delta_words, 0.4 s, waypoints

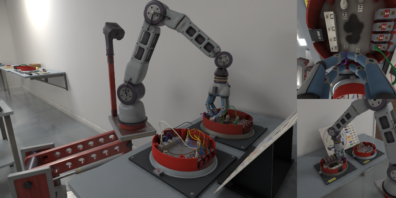R 315 327 873, -7 100 -6, 68 0 -73, 0, tips 18 -7 145, 18 7 144, -18 13 147, -18 -10 146. Base. Camera 414, -1 27 96, 100 2 0

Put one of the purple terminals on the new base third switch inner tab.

R right 6 down 21 away 6t500539468i500452454m500500500r500498500 B500500500
